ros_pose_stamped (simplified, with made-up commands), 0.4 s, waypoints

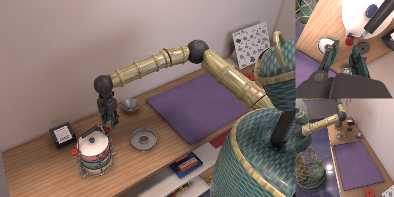R 716 202 244, 0 0 -100, 94 34 0, 42. Base. Camera -46 583 1087, 59 -49 -65, -65 -76 -3
pose: {position: {x: 0.7157, y: 0.2019, z: 0.2440}, orientation: {x: -0.576, y: -0.818, z: 0.002, w: 0.001}}
gripper: {position: 0.0415}
base: {forward: 0.0000, left: 0.0000, turn_left: 0.000}

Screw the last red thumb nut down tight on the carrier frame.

pose: {position: {x: 0.7194, y: 0.2024, z: 0.2496}, orientation: {x: -0.576, y: -0.818, z: 0.004, w: 0.000}}
gripper: {position: 0.0419}
